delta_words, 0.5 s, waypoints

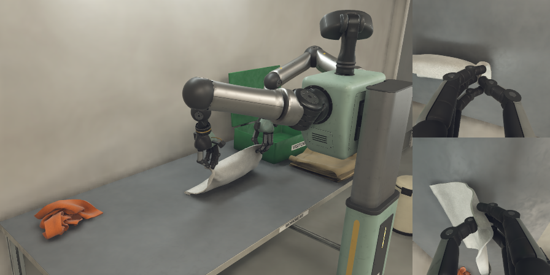R 256 672 1726, -11 99 -10, 71 0 -71, 0, tips 0 -5 143, 23 1 144, 0 13 148, -23 2 144. L 19 648 1491, 14 98 15, -68 21 -70, 0, tips 0 3 142, 23 -1 143, 0 -14 148, -23 0 143. Base. Camera 814, 1 34 94, 100 -2 0

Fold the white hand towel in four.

R right 11 down 12 near 11 tipaway 0t500510495i500500500m500488496r500500500 L right 11 down 12 near 11 tipaway 0 close 1t500492496i500500500m500514495r500500500 B500500500
